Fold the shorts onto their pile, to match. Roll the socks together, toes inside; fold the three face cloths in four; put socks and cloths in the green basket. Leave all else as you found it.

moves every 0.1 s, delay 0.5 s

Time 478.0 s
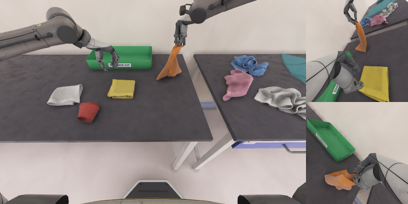C549 R532565401500600500471500596000t519549632i527563637m505557635r488552632e590492306 L444585375500600499424500435029t515472635i524427636m506426635r489425631e365542295 E500549

R487453493500506500500t504533480e480487495
R488456493500506500500t504533480e480489495
R490460493500505500500t504533480e480491496
R492467494500504500500t504533480
R494475495500503500500t504533480
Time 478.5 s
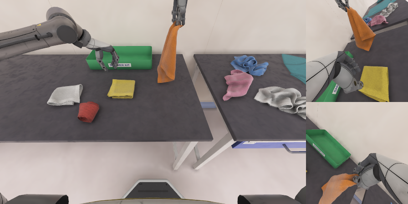C549 R526543398500600500479500598000t519549632i527563637m505557635r488552632e584483300 L444585375500600499424500435029t515472635i524427636m506426635r489425631e365542295 E500549

R497485497t504533480
Rt504533480
Rt504533480
Rt504533480
Rt504533480
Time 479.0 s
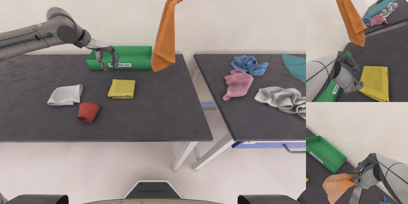C549 R519521395500600500489500599000t519549632i527563637m505557635r488552632e575477297 L444585375500600499424500435029t515472635i524427636m506426635r489425631e366542295 E500549

Rt504533480
R502499498t504533480
R503499498t504533480
Rt504533480
Rt504533480
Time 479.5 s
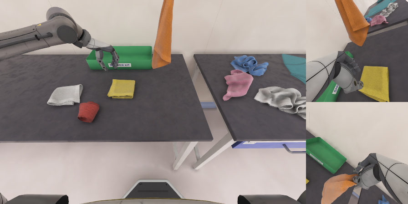C549 R518516394500600500491500600000t519549632i528563637m505557635r488552632e573476296 L444585375500600499424500435029t515472635i524427636m506426635r489425631e365542295 E500549

Rt504533480
Rt504533480
Rt504533480
Rt504533480
Rt504533480
